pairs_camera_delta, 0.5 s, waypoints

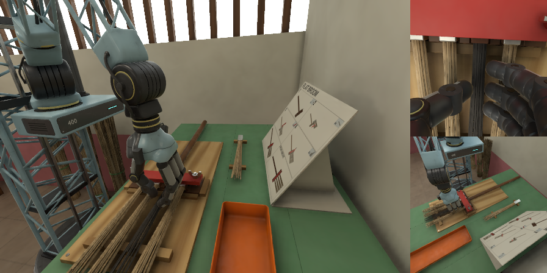R -119 143 517, 6 92 39, 98 3 -21, 14, tips 0 -20 175, 30 17 178, 0 18 178, -30 17 178. Base. Camera 377, -6 -92 -39

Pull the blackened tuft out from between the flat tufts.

position x=+0 y=+10 z=+4 rotation rx=-0.2 ry=-0.2 rz=-0.1 grip=-1 thumb thumb_x=+0 thumb_y=+0 thumb_z=+1 index index_x=+0 index_y=+0 index_z=+0 middle middle_x=+0 middle_y=-1 middle_z=+0 ring ring_x=+0 ring_y=+0 ring_z=+0
